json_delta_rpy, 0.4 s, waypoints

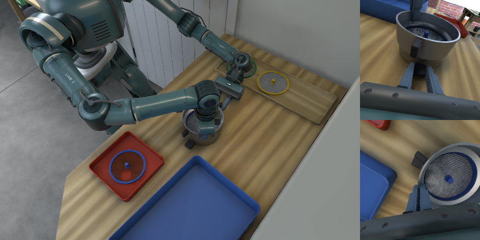R 577 -181 81, -1 -2 -100, -49 87 -1, 3. L 556 -32 24, -14 -89 -44, -99 15 1, 27. Base. Camera 773 -630 879, -31 48 -82, 88 46 -6

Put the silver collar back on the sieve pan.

{"right": {"position": {"x": -47.8, "y": -6.7, "z": -1.2}, "rotation": {"roll": -0.1, "pitch": -0.6, "yaw": -41.0}, "grip": 0.00}, "left": {"position": {"x": 0.6, "y": 0.3, "z": 0.0}, "rotation": {"roll": -0.1, "pitch": 0.0, "yaw": 0.3}, "grip": 0.00}, "base": {"forward": -0.1, "left": 0.0, "turn_left": 0.0}}
